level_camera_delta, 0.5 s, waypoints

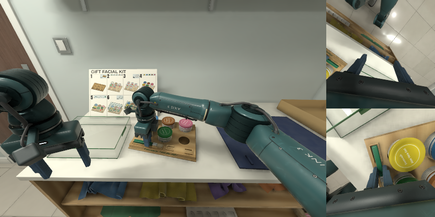R -65 363 351, 0 100 0, 23 0 97, 13. L -246 275 181, -1 100 0, -93 -1 -37, 77. Base. Camera 399, 0 49 87, 100 0 0

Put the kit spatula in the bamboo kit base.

R500491500500500500515 L500500500 B500500500
